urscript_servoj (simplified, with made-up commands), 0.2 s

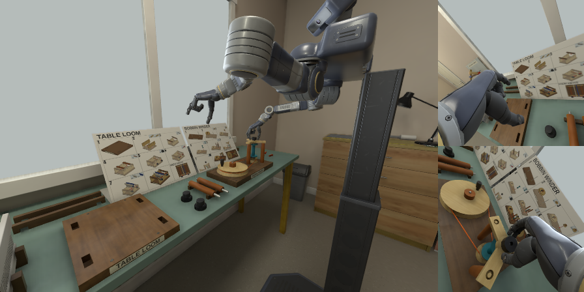R joints 66 83 -100 83 101 -46 -30, 536 -294 229, 0 0 -100, 77 64 -1, 45, tips 15 17 124, 23 76 126, 6 77 125, -10 40 66, -21 40 59. L joints 82 96 -84 131 39 -79 90, 461 339 413, 39 13 -91, -76 -51 -40, 57, tips 15 2 124, 15 -96 125, 6 -44 74, -10 -40 66, -22 -39 60. Torso joints 822. Base. Camera -90 812 438, 65 -73 -21, -74 -67 0
right: servoj([1.1508, 1.4457, -1.7399, 1.4546, 1.7707, -0.8051, -0.5193])
right: rq_move(136)
right: set_thumb([0.015, 0.017, 0.124])
right: set_index([0.023, 0.076, 0.126])
right: set_middle([0.006, 0.077, 0.125])
right: set_ring([-0.010, 0.040, 0.066])
right: set_little([-0.021, 0.040, 0.059])
left: servoj([1.4252, 1.6825, -1.4607, 2.2820, 0.6756, -1.3850, 1.5674])
left: rq_move(105)
left: set_thumb([0.015, 0.002, 0.124])
left: set_index([0.015, -0.096, 0.125])
left: set_middle([0.006, -0.044, 0.074])
left: set_ring([-0.010, -0.040, 0.066])
left: set_little([-0.022, -0.039, 0.060])
set_torso([0.822])
set_base([0.000, 0.000, 0.0000])

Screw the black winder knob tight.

right: servoj([1.0801, 1.3158, -1.5361, 1.2756, 1.8289, -1.1263, -0.9801])
right: rq_move(137)
right: set_thumb([0.015, 0.016, 0.124])
right: set_ring([-0.010, 0.040, 0.065])
left: servoj([1.4239, 1.6877, -1.4489, 2.2769, 0.6891, -1.3873, 1.5606])
left: rq_move(104)
left: set_thumb([0.015, 0.002, 0.125])
set_torso([0.819])
